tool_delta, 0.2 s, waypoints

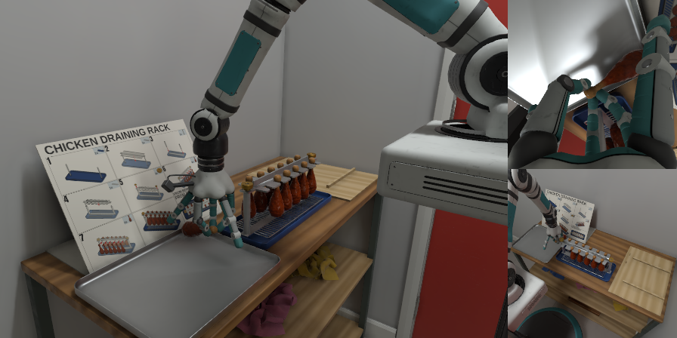R -93 397 779, 0 100 0, 55 0 84, 15, tips 0 -17 147, 104 -33 137, 8 12 147, -8 14 147, -101 -33 139. Base. Camera 1234, 1 30 95, 100 -2 0

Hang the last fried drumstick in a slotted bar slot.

R510502454500500500485t500507497i498501501m499496498r501494498l502501501 B500500500
